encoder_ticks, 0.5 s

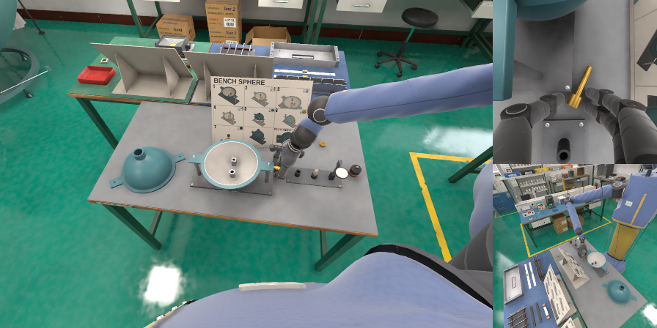R joints 75 56 -111 112 -45 -21 157, 646 -283 26, 19 19 -96, 92 -37 11, 36, tips 0 -30 176, 15 28 178, -15 28 178. Torso joints 867. Head -13 55. Camera 126 -25 871, 55 -13 -82, -23 -97 0
2906,2690,786,3321,1536,1813,3836,36,0,-30,176,15,28,178,-15,28,178,867,1896,2675

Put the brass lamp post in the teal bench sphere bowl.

2904,2691,787,3322,1537,1812,3835,24,0,-23,176,15,21,178,-15,22,178,867,1896,2675
